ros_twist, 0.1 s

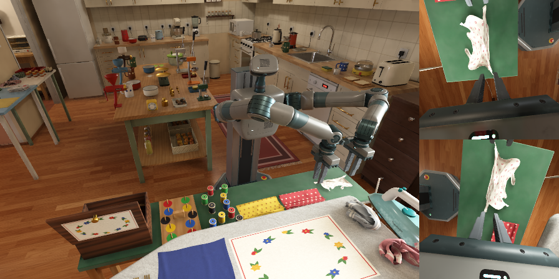R 564 88 844, 0 1 -100, 100 -2 0, 25. L 566 277 842, 0 -1 -100, -100 1 0, 26. Base. Camera 1226 -654 1633, -81 23 -54, 29 96 -3

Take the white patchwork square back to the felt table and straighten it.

right_twist: {linear: {x: 0.048, y: 0.023, z: -0.009}, angular: {x: 0.00, y: 0.00, z: 0.00}}
right_gripper: {position: 0.025}
left_twist: {linear: {x: 0.045, y: -0.063, z: -0.005}, angular: {x: -0.28, y: -0.01, z: 0.00}}
left_gripper: {position: 0.026}
cmd_vel: {linear: {x: 0.000, y: 0.000}, angular: {z: 0.00}}
